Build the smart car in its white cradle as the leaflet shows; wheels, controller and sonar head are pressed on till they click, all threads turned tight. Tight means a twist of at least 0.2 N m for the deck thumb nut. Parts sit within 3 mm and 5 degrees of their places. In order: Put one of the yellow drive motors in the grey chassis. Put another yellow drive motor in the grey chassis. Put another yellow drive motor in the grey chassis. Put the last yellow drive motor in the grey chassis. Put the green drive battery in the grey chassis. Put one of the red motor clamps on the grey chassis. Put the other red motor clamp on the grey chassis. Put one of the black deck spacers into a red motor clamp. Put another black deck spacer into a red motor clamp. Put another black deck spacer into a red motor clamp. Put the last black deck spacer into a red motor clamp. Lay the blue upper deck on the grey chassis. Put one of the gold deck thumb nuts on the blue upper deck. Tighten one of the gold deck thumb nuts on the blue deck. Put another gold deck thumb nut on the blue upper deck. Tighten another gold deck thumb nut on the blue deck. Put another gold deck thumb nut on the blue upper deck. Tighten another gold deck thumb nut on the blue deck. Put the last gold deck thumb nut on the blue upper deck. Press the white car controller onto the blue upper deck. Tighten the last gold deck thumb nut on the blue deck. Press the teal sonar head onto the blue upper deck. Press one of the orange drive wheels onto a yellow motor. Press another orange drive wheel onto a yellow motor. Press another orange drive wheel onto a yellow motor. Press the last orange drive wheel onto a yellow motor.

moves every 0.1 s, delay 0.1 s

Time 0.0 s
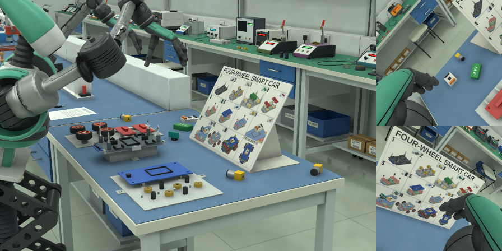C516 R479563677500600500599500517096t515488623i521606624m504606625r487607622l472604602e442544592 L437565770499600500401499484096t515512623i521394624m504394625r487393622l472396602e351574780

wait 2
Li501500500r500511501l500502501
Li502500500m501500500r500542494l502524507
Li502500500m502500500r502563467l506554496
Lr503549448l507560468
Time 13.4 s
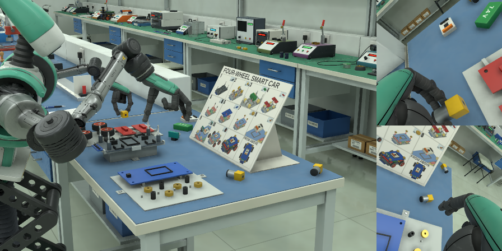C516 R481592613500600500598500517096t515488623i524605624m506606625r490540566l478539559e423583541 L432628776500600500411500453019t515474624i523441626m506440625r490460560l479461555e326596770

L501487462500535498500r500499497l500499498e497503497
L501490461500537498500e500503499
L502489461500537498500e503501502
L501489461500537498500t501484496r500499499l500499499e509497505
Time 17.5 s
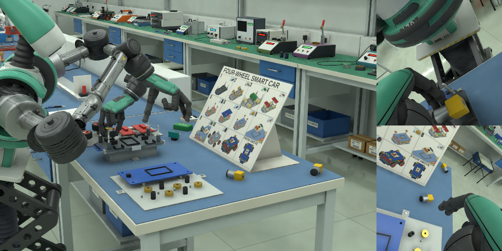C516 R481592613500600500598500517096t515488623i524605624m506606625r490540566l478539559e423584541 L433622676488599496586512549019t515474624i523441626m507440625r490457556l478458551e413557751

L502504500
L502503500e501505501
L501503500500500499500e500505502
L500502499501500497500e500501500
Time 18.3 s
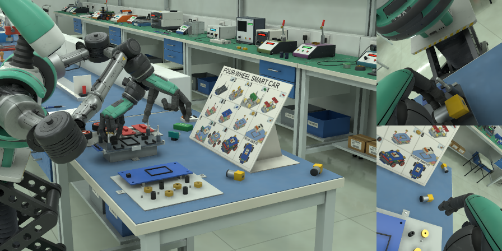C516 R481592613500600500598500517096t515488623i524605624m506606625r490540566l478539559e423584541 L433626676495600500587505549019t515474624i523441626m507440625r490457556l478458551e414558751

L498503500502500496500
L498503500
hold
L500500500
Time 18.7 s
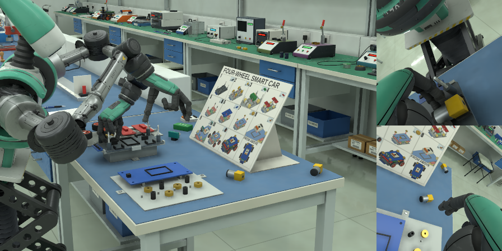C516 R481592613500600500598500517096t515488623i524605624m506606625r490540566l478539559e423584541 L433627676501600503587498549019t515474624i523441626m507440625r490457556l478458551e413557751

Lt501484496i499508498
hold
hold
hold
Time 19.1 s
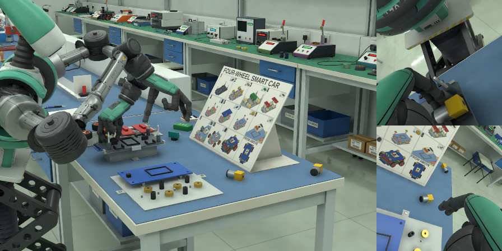C516 R481592613500600500598500517096t515488623i524605624m506606625r490540566l478539559e423584541 L433627676500600503587498549019t515474624i524441626m507440625r490457556l478458551e413557751

R508501496501503500500t500505501i500491501m500494500 Lt501492498i499504499m499503499
R517504491503506500500t500511501i500486501m500489500 Lt501500500i499500500m500501500
R533508484506511500500t500511501i500487500m500488500 Lt500501500i500499500m500499500
R545510477508516500500t500512500i500489500m500488500 L500499500t500501500i500498500m500498500
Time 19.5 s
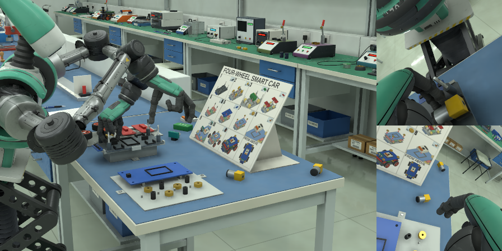C516 R486593611500600503599500512085t515496624i524593626m506598625r490540566l478539559e423584541 L433627676500600503587498549021t515475625i523440626m507439626r490457556l478458551e413557751

R555512472509519500500t500512500i500488500m500488500 L500494500t500501500i500498500m500497500
R558513471510520500500t500512500i500495500m500488500 L500486500t500502500i500497500m500497500
R559514470510521499500t500505500i500495500m500495500 L500473500t500505500i500491500m500492500r500500503l500502503
R558514470510521497500t500504500i500497500m500495500e510504511 L499462501t500503500i500492499r500501504l500501503
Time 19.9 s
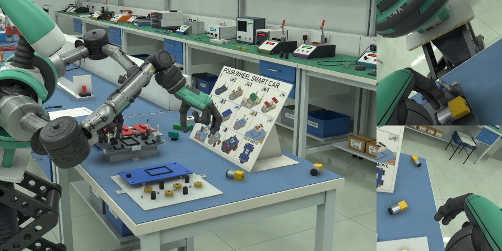C516 R504597602501599514599501490059t515509624i524582625m506584625r490540566l478539559e425587542 L433625676501600503587498549025t515477625i523437626m507436626r490457556l478458551e413556751

R559514470510522496500t500504500 L499458503500498500500t500499500r500502507l501502505
R559513470510522495500t499500500i500499500m500499500 L498460508500494500500l501500503
R558515470510521495500t500509499i500494499m500495499r500500499l501500499 L497472519500486500500r500499503l500500503
R559513470509521494500t500502500i500499500m500499500r500501500l501500500 L496482531500477500500r500500502l500500502
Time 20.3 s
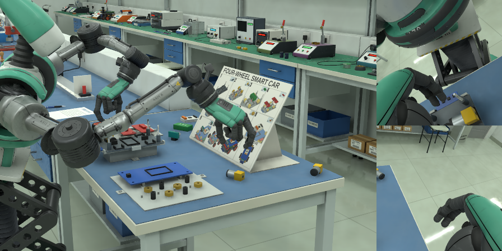C516 R531604588512596527591501458052t515513624i524579625m506580625r490540566l478539559e430589548 L433607678501600503584498554033t515478625i523430625m507429626r490459563l478460556e408550753

R558513471508521494500t501508499i500497500m500496499r500500499 L495491541499469500500r500500502
R556513473508521493500t500498500i500503500m500501500r500500501 L494496545499464500500l500500501
R549515476507519493500i500502500 L493498547499462500500r500501501l500500501
R539516481505515494500 L494499548499462500500
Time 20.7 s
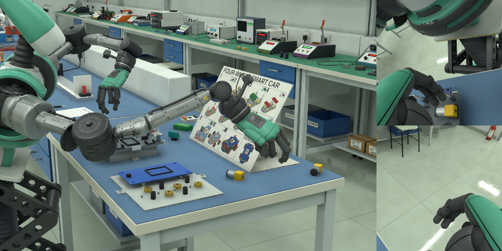C516 R554610577527591533576502435045t515518624i524578625m506577625r490540566l479539559e439589560 L431604694500600502553499585033t515477625i523429625m507429626r490459565l478460558e390552768

R524515489503509496500 L494498548499463500500
R511511495501505498500 L494499547500463500500
R503505498 L495502541500468500500l501501501
L496507533500474500500
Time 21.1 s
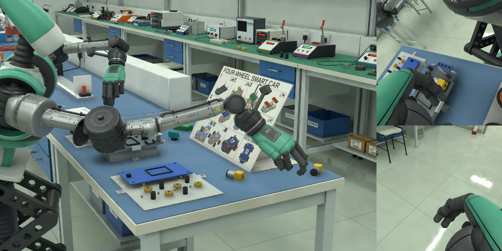C516 R562616572534588533568501427048t515516624i524579625m506578625r490540566l479539559e444588570 L429604713500600500504500600033t515477625i523429625m507429626r490460566l478460559e365566779

L497509520501484500500
L499509510501492500500
L500505503
hold
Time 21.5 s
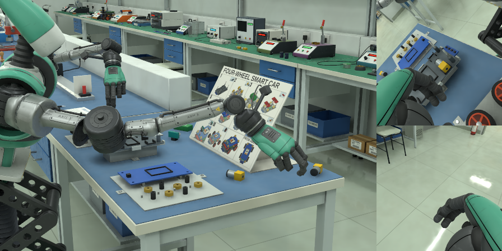C516 R563616572534588533568501427048t515516624i524579625m506578625r490540566l479539559e444588570 L428607721500600500484500599033t515477625i523429625m507429626r490460566l479461559e354576780

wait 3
B500500501
B503496510
B508491526
B515484545
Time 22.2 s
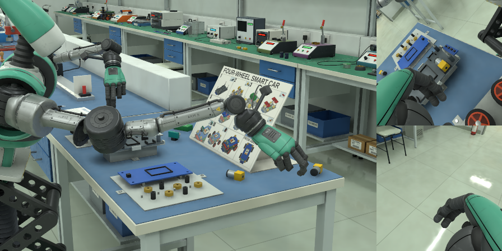C516 R563616573534588533568501427048t515516624i524579625m506578625r490540566l479539559e445588570 L428607721500600500483500599033t515477625i523429625m507429626r490460566l479461559e353577780

R503503499500500500500 B519480559
R502502500 B522477567
B522477567
B519479561
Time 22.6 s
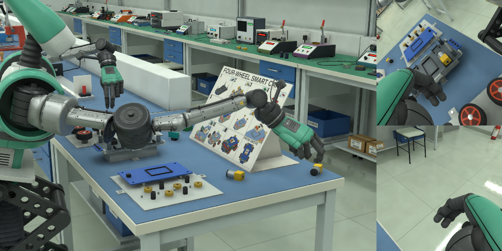C516 R581616600529588538579501438048t515516624i524579625m506578625r490540566l479539559e464588580 L425607726500600500469500595033t515477625i523429625m507429626r490460566l479461559e342577773

B515484548
B509490530
hold
hold
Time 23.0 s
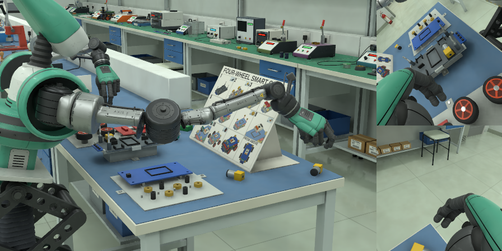C516 R592616626523588541586501449048t515516624i524579625m506578625r490540566l479539559e480588591 L421607730500600500456500590033t515477625i523429625m507429626r490460566l479461559e332577765

hold
hold
hold
hold
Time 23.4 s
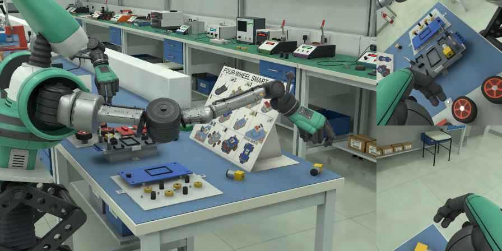C516 R592616628523588541586501450048t515516624i524579625m506578625r490540566l479539559e480588591 L420607731500600500456500590033t515477625i523429625m507429626r490460566l479461559e332577765

R500506500e501511504 L500505500e501505501
R500515501e502528507 L500513500e503517502
R500526501499500501500e504543508 L501522500499500501500e505530503
R502525500e505548507 L502523500e507539504
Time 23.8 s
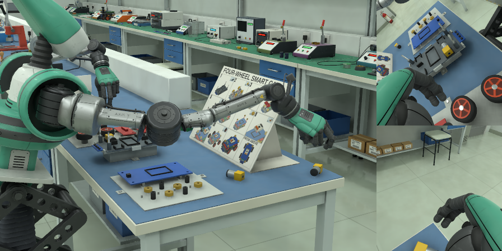C516 R592618628523588542587501450048t515516624i524579625m506578625r490540566l479539559e481592592 L420610731500600500456500590033t515477625i523429625m507429626r490460566l479461559e332579765

R501516500500500500500e505544507 L501518500500500500500e507542504
R499503499501500499500e502531509 L499507499e506534502
R498494499e500514508 Le504518501
Re499501505
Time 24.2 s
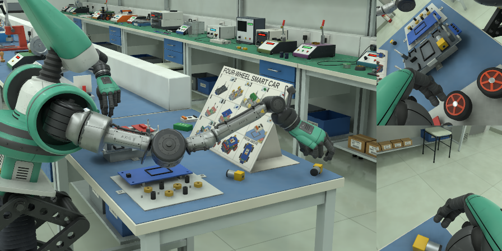C516 R593627628522588541587502450048t515516624i524579625m506578625r490540566l479539559e482610595 L421618731499600500455500590033t515477625i523429625m507429626r490460566l479461559e335595767

hold
L500500500500500499500
hold
hold
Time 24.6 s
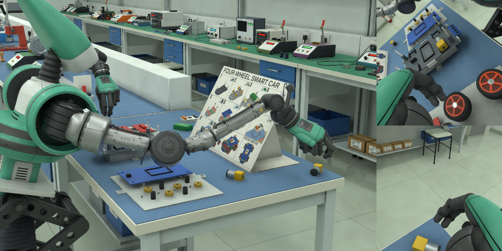C516 R592625628523588542587501450048t515516624i524579625m506578625r490540566l479539559e482610596 L420617731500600500455500589033t515477625i523429625m507429626r490460566l479461559e335596767

Re500497493
Re501493486
Re501490484
Re501489485
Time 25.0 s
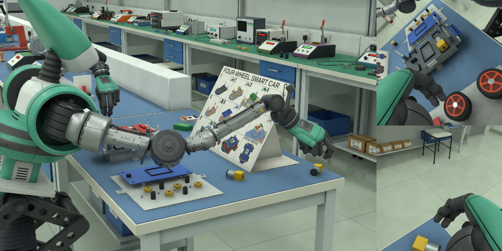C516 R593625628523588541587501450048t515516624i524579625m506578625r490540566l479539559e483609594 L420617731500600500455500589033t515477625i523429625m507429626r490460566l479461559e335597767

Re501488486
R499500500e501487487
Re500487488
Re500486489
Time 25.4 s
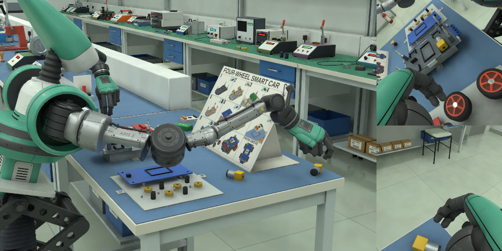C516 R593625628523588541586501450048t515516624i524579625m506578625r490540566l479539559e483604588 L420617731500600500455500589033t515477625i523429625m507429626r490460566l479461559e335597767

Re500488491
R500500499
hold
hold
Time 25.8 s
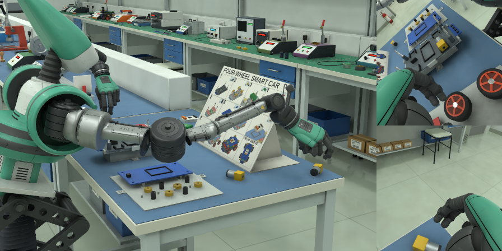C516 R593625628523588541586501450048t515516624i524579625m506578625r490540566l479539559e483600585 L420617731500600500455500589033t515477625i523429625m507429626r490460566l479461559e335597767

hold
R500512501t500504500i500496500m500496500
R500524501t500505500i500495500
R500532501500501500500i500495500m500496500
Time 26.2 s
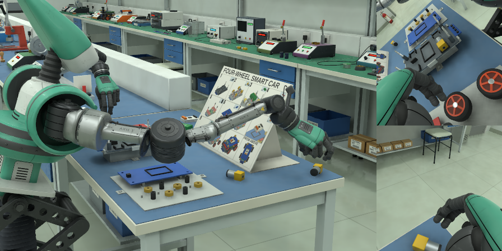C516 R593628628523588541587501450044t515517624i524577625m506576625r490540566l479539559e483600585 L420617731500600500455500589033t515477625i523429625m507429626r490460566l479461559e335597767

R501529500t500504500i500495500m500496500
R500522500i500495500m500496500
R500514499t500503500i500495500m500496500
R500506500t500503500i500495500m500496500
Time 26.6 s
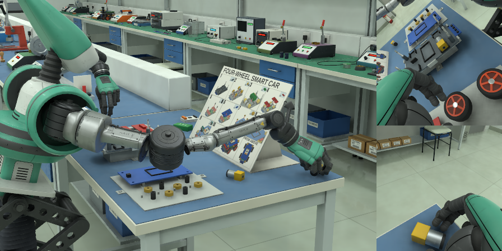C516 R593639628524588541586501449034t515522624i524570625m506571625r490540566l479539559e482605585 L421617731500600500455500589033t515477625i523429625m507429626r490460566l479461559e335597767

Rt500503500i500495500m500496500
Rt500503500i500495500m500496500
Rt500504500i500495500m500496500
Ri500495500m500496500
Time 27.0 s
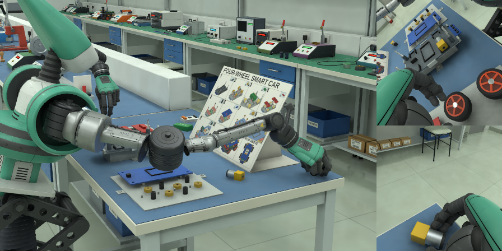C516 R593639628524588541586500449025t515525624i524564625m506567625r490540566l479539559e482605585 L420617731500600500455500589033t515477625i523429625m507429626r490460566l479461559e335597766

Rt500504500i500497500m500496501
Rt500499500i500501500m500496501
R499501500i500501500m500496501
R499497500t500502500i500498500m499500500
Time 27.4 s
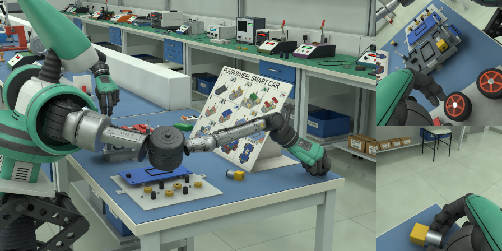C516 R593639628524588541586500449022t515526624i524563626m507563625r490540566l479539559e482605585 L420617731500600500455500589033t515477625i523429625m507429626r490460566l479461559e335597766

R499490500t500508499i499495499m500498499r500500499
R500476500t501513497i499493498m500496498r500500497l500500497
R498466500501499500500t501511498m500495498e502484498
R493464499501496500500i499494498m500494497r500500497e500486491
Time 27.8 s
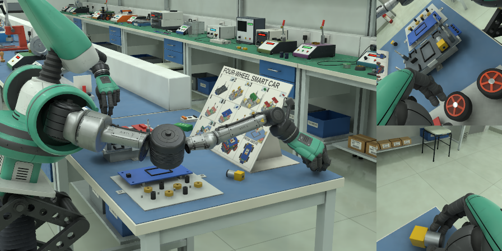C516 R593633628524588541586501449018t515528624i524560625m507563625r490540564l479539558e482604585 L421617731500600500455500589033t515477625i523429625m507429626r490460566l479461559e335597767

R485472496500491500500t501511497r500500497l501501498
R474487495500482500500t501513496i499494498m499493497r500500497l501501498
R464500493500474500500t501514496i499493498r500500497l500501498
R459510492500471500500t501515496r500500497l500500498
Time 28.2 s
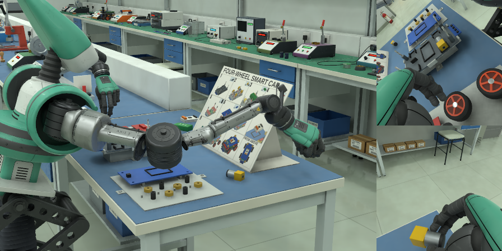C516 R585625627516588545593501464018t515528624i524560625m506562625r490540561l479540555e481601578 L421617731500600500455500589033t515477625i523429625m507429626r490460566l479461559e335596766

R460516492500473500500l500500498
R470521495500480501500r500501497l500501498
R482523497501487501500l500501498
R492520499
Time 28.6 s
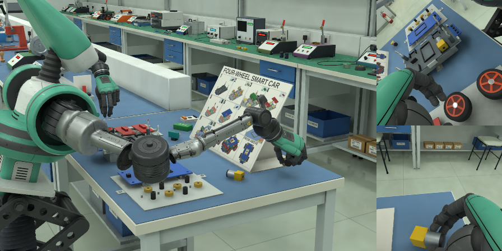C516 R571631625501588548600501496018t515528624i524560625m506562625r491540558l479541552e473605562 L420617731500600500455500589033t515477625i523429625m507429626r490460566l479461559e335596766

R498515499m500493498r499501499l500501499
R500507500t501510498i499495499m500495499
Rr499502499
hold
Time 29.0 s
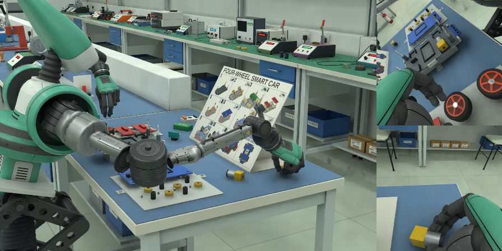C516 R570637625499587549600501499018t515528624i524560626m506562625r490541556l478542551e471607561 L421617731500600500455500589033t515477625i523429625m507429626r490460566l479461559e335596766

Rt501511497i499495498
hold
R500500500501500500500t501510497i499496498m500496498
R500502499504500500500t501509498i499496499
R499504498509500499500t501508498
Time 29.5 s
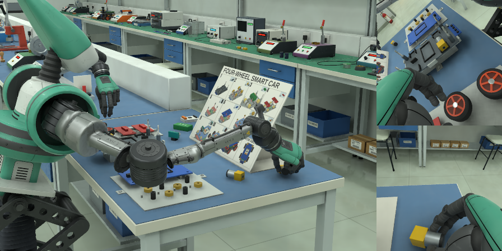C516 R570637625499587549600501499018t515528624i524560625m506562625r490543556l478542551e471607561 L421617731500600500455500589033t515477625i523429625m507429626r490460566l479461559e335596766

R499506497513500499500i500496499r500500501
R499506496513500499500m500497499l500499501
R500505497511500500500t501508498e495502493
R500503498508500500500i499497499r500500501
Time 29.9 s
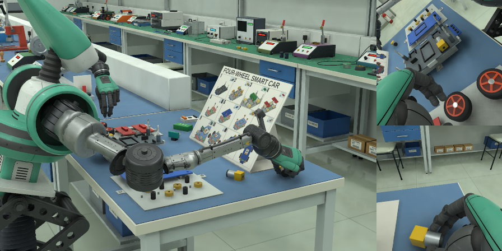C516 R570638625500579561600500499018t515528624i524560625m506562625r490542557l478542551e469609558 L420617731500600500455500589033t515477625i523429625m507429626r490460566l479461559e335596766

Rt501507498l501500501
hold
hold
Rt500507499
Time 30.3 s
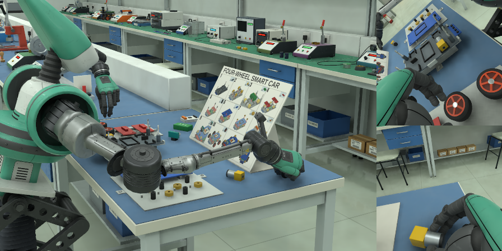C516 R570639624501574567600500499019t515528624i524560625m506562625r490542558l478541552e468609556 L420617731500600500455500589033t515477625i523429625m507429626r490460566l479461559e335597767

Rt500505499i500498499m500498499
Rt500502500i500499500m500499500
Rt500499500i500501500m500501500
Ri500501500
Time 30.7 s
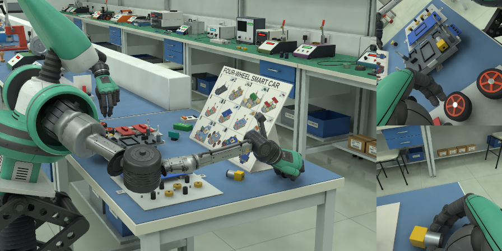C516 R570639624501575567600500499019t515527624i524560625m506562625r490542558l479541553e468609556 L420617731500600500455500589033t515477625i523429625m507429626r490460566l479461559e335597767

R500500500t500498500i500502500m500502500
R500495500t500498500i500503500m500503500
R500489500t500495500i500507500m500508500r500499501l500499501
R500480500498500500500t500490500i500514500m500513500r500500502
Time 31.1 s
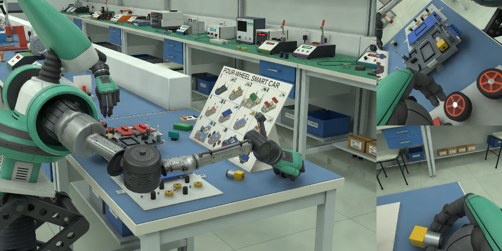C516 R570639624500575566600500499024t515525625i524563625m506564625r490542558l479541553e468609556 L420617731500600500455500589033t515477625i523429625m507429626r490460566l479461559e335597767

R500475501494500500500t500490500i500514500m500512500r500500502l501497503
R499476503487499500500t500494500r500497504l501498503
R499482505481499500500r500497504l501498503
R499488505474499500500r500498503l500500502
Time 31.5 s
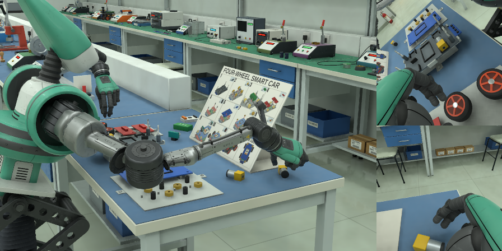C516 R570631624500580560600500499048t515515625i524578626m506578625r490541561l479539555e470606558 L420617731500600500455500589033t515477625i523429625m507429626r490460566l479461559e335597767

R499493505469499499500r500500502l500500502
R499496506468498499500
R499500506470498499500r500501502
R499505505477499500500l500501501
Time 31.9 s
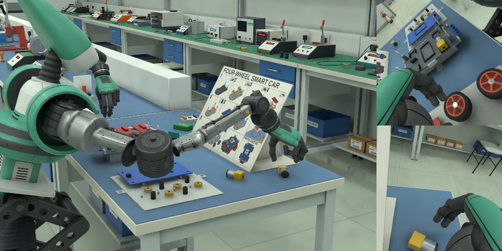C516 R569628625499597525600501501049t515514625i524578625m506579625r490539564l479538558e476602566 L420617731500600500455500589033t515477625i523429625m507429626r490460566l479461559e335597767

R499510504484500500500
R500511502491500500500l500501501
R500510500
R500506499
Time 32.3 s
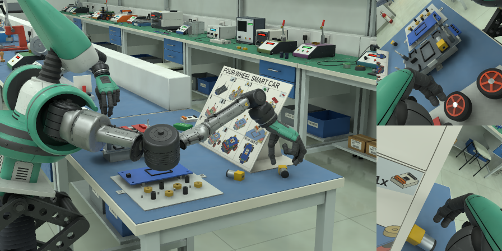C516 R569631626499600500600501502049t515514625i524579625m506579625r490540566l478539559e479601573 L421617731500600500455500589033t515477625i523429625m507429626r490460566l479461559e335597767

R499503500
hold
hold
hold
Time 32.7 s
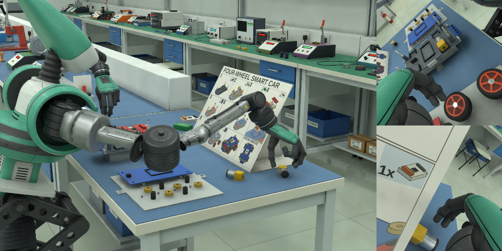C516 R569633626499600500600501502049t515514625i524579625m506579625r490540566l478539559e479601573 L420617731500600500455500589033t515477625i523429625m507429626r490460566l479461559e335597767

R500505499t500505500i500495500m500495500
R500511499500501500500e499500497
R500515499t500505500i500495500m500495500
R500513500t500505500i500495500m500495500
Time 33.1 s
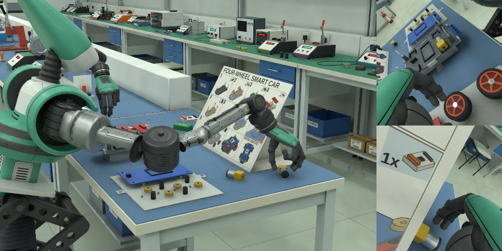C516 R569636626499600500600501502041t515518625i524574625m506574625r490540566l478539559e479602573 L420617731500600500455500589033t515477625i523429625m507429626r490460566l479461559e335597767

R499510500t500504500i500495500m500495500
R499506500t500505500i500494500m500495500
R500503499t500505500i500494500m500495500
Rt500505500i500494500m500495500
